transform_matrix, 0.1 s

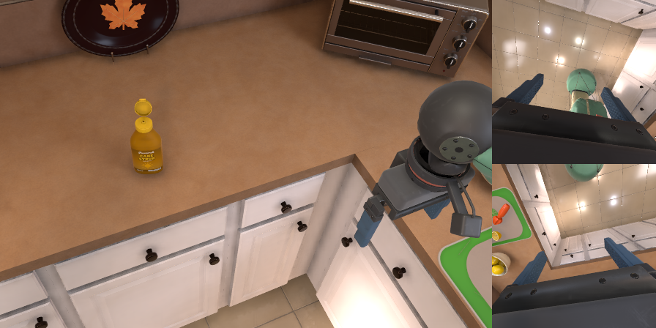R 584 -265 426, 0 0 -100, 0 100 0, 110. L 581 272 374, 0 0 -100, 0 -100 0, 110. Camera 364 124 1014, 53 -31 -79, -42 -91 8
right matrix: -1.000 0.000 -0.002 0.584 0.000 1.000 0.000 -0.265 0.002 0.000 -1.000 0.426; gripper: 0.110
left matrix: 1.000 0.000 -0.001 0.581 0.000 -1.000 0.000 0.272 -0.001 0.000 -1.000 0.374; gripper: 0.110

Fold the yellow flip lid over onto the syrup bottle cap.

right matrix: -0.998 0.052 -0.021 0.600 0.052 0.998 0.025 -0.258 0.022 0.024 -0.999 0.425
left matrix: 1.000 0.000 -0.001 0.580 0.000 -1.000 0.000 0.272 -0.001 0.000 -1.000 0.374
